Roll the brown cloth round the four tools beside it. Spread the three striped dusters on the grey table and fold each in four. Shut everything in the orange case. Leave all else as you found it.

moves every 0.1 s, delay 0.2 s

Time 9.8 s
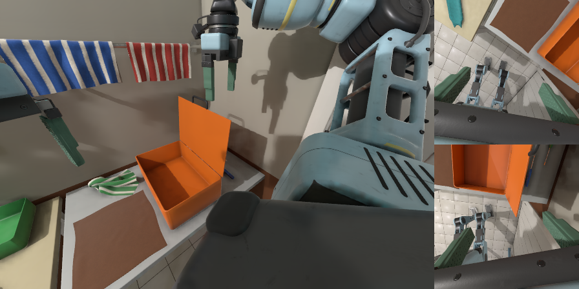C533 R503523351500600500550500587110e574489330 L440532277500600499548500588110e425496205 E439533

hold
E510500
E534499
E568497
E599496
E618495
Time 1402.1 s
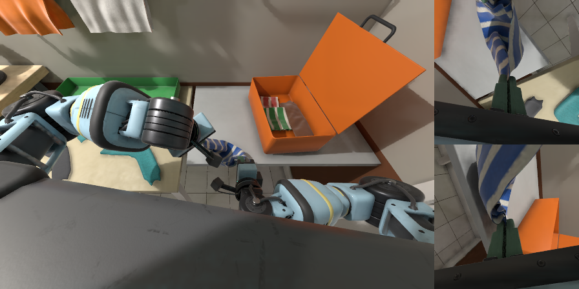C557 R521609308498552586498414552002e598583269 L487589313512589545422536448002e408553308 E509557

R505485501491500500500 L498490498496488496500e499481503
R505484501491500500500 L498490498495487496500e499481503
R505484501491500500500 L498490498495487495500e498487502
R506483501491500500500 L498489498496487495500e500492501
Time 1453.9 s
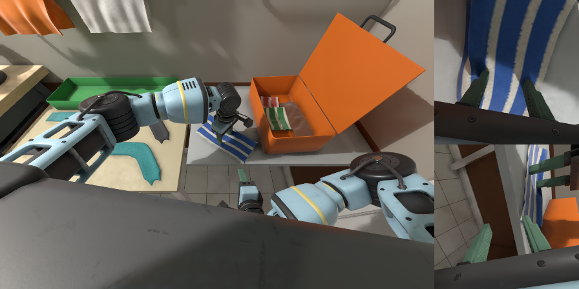C557 R522627297492550586499414550050e593574278 L508626341500600500434500425055e438560311 E509557

L499502499500513500500
L499502499500513500500
L500502499500513500500
L500502499501513500500
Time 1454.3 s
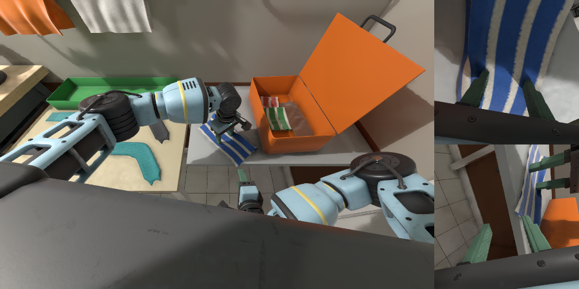C557 R522627297492550586499414550050e593574278 L508626341500600499421499439055e438560311 E509557

L500502499501513500500
L499501499500513500500
L500501499500513500500
L500502499500513500500
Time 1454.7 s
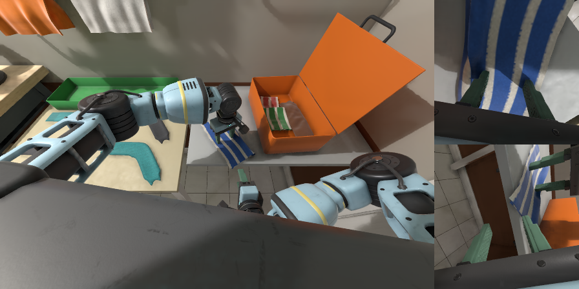C557 R522627297492550586499414550050e593574278 L508626340500600499411499455055e438560311 E509557

L500501499500513500500
L500501498500513499500
L500501498500513499500
L501501497500512500500
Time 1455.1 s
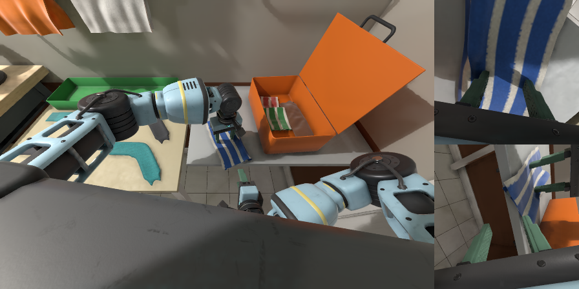C557 R522627297492550586499414550050e593574278 L508626340500600500404500473055e438559311 E509557

L501501497500512500500
L501501496500512500500
L500501497500510500500
L500502498500507499500
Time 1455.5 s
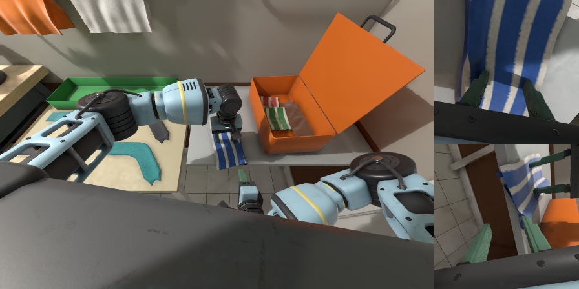C557 R522627297492550586499414550050e593574278 L508626338499600499400499491055e438559311 E509557

L500502498500504499500
hold
hold
hold
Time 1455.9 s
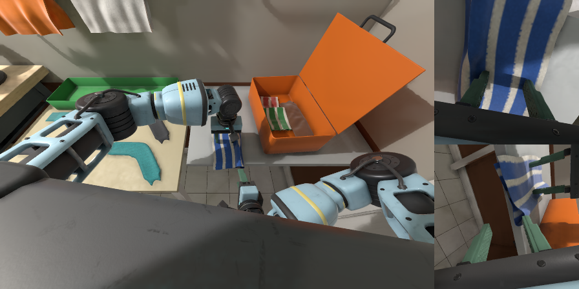C557 R522627297492550586499414550050e593574278 L508626338500600500400500498055e437559311 E509557

hold
L500501500
L500501499
L500502498
L500502497500500500500
L500501497
L501501497
L500502498
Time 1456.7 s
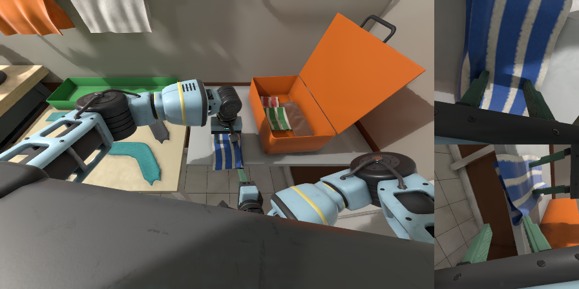C557 R522627297492550586499414550050e593574278 L508626337499600500400499498055e437559311 E509557

L500502498
hold
hold
hold
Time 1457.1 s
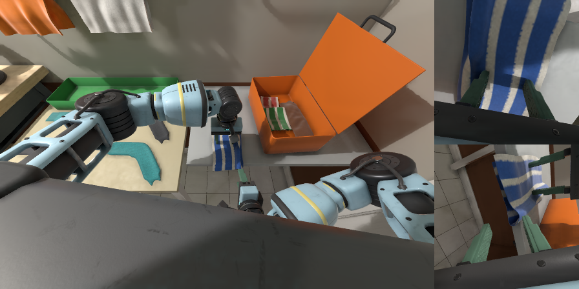C557 R522627297492550586499414550050e593574278 L508626336500600500400500498055e437559311 E509557

L500499499
L500496499
L500491500
L500487500
L499486499500499499500
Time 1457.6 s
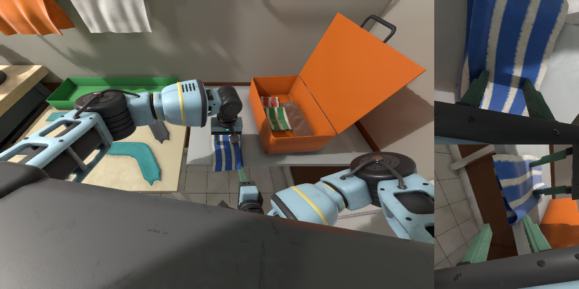C557 R522627297492550586499414550050e593574278 L508624336500600500400500498055e436558311 E509557

L499486498501498499500
L498487496502495498500
L497488495504492497500
L494489493506489496500
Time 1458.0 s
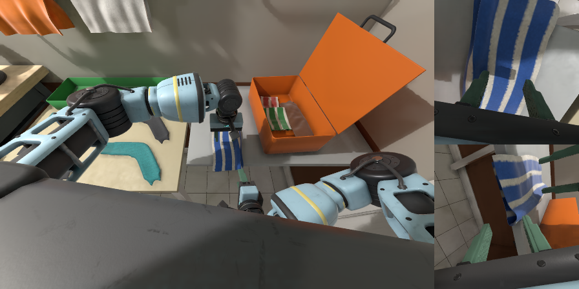C557 R522626297492550586499414550050e593574278 L507618335502600501400502494055e434556312 E509557

L493490492506487496500
L493491491507486496500
L493492491507486495500
L493492491507486495500
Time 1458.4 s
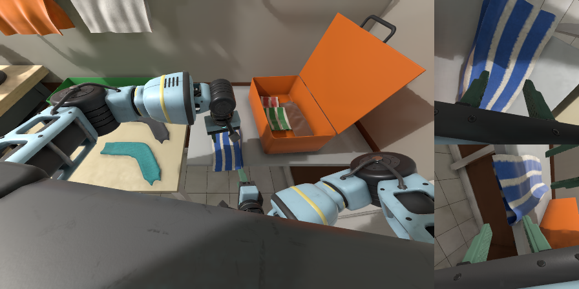C557 R522627297492550586499414550050e593574278 L505614332506599512403509476055e426556312 E509557

L493491491507486495500
L493491491507486496500
L492492491506486495500e490498498
L494495489506486494500
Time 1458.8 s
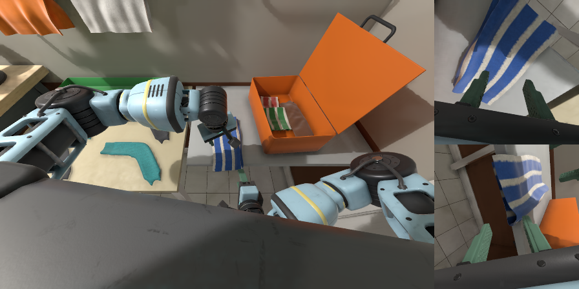C557 R522627297492550586499414550050e593574278 L502610328510597524411519458055e420556311 E509557

L495497488507487493500
L496500487506488493500
L497501486506487492500
L497501486507487492500
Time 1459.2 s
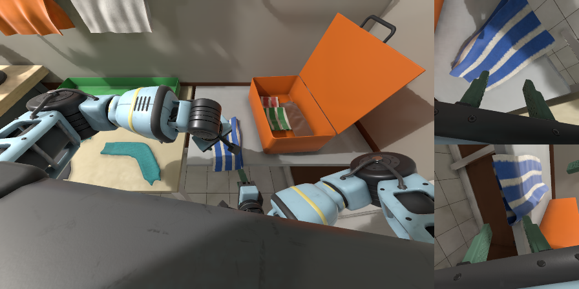C557 R522627297492550586499414550050e593574278 L499608323513592536424533444055e416558309 E509557

L497501486507488492500
L497502486506488492500
L496502486506487491500
Re502503498 L497501485507487491500
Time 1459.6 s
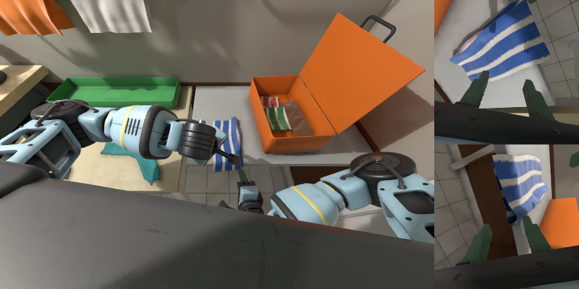C557 R522627297492550586499414550050e593574278 L498609316517586547440547435055e414563307 E509557

R500500500501500500503e504506495 L497501486507488492500
Re505507494 L498504486507488492500
R501500501501500500500e505506493 L499507487507488491500
R501500502502500500500e505507493 L501510488507489490500
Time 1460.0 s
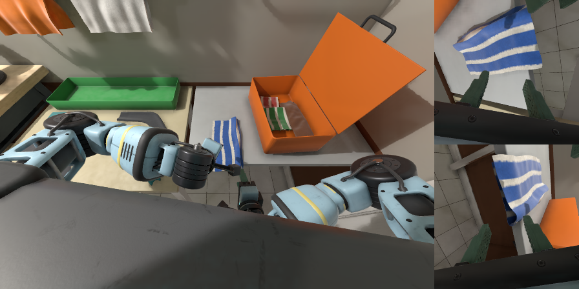C557 R522626297492550586499413550053e594576276 L497609310518579559460561431055e415571304 E509557

R501500503503500500503e504507494 L503510489507489490500
R501501502503500500500e504507493 L503511488507489490500
R502500502503500500500e504506493 L502511488507490490500
R502500502503500500500e505506493 L502512489507491490500
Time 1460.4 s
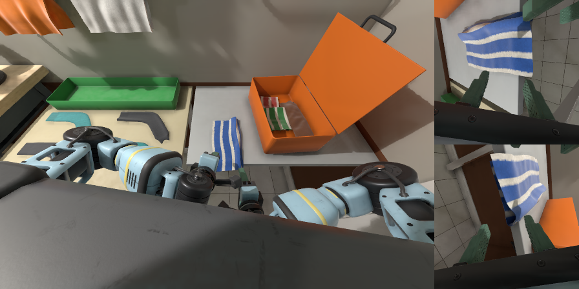C557 R522627298492546588499412547056e596579273 L498614305518569570482572433055e419580300 E509557

R501500502503500500503e504507493 L502513491507491491503
R501500503503500500500e504506493 L502514493506493494500
R502500503504500500500e504506493 L502516496505496497500
R502499504504500500500e504506493 L502518498505499499500
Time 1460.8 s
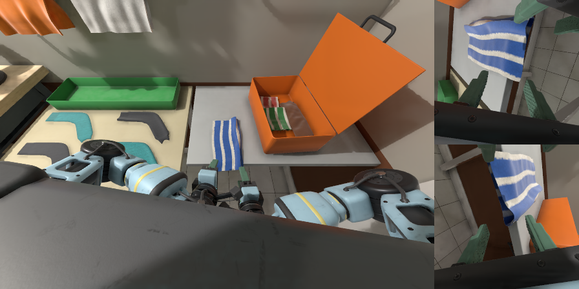C557 R523627299492543590499410543059e597582270 L498619301516560579500580440058e422588295 E509557

R501499504504500500500e504506493 L501518500505500500500
R501500506504500500500 L501515503503500500500
R501500508503500500500 L501511506502500500503
R500500509502500500500 L500507509
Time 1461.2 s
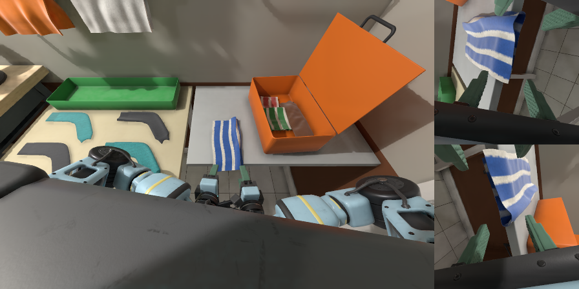C557 R523626301492537593499407537059e599584268 L499627301516554583502583445058e423591293 E509557

R500500509502500500500 L499504511
R500499508 L500502509
R500499505 L500501506
R500500503
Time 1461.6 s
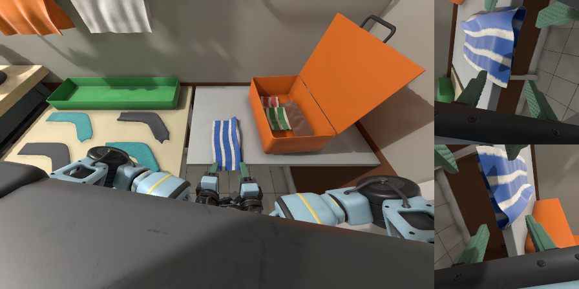C557 R523626305492534594499406534059e599583268 L499629305516553583502584446061e422590293 E509557

hold
R500500500
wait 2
R500500502501500500503 L500500503
R500500506501500500505 L500501506
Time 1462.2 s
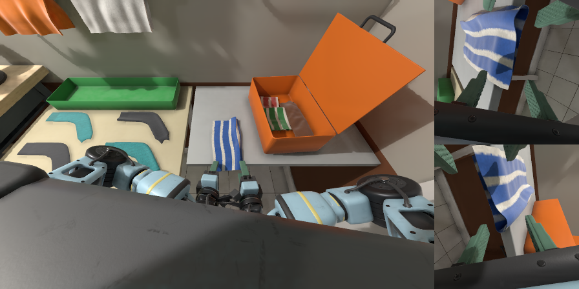C557 R523626306492534594499406534059e599583268 L499629306516553583501584446061e422590293 E509557

R500500510 L500501511
R500500512 L500500513501500500497e497493506
R499500511 L500499513
R499500509499500500493 L500499510500500500492
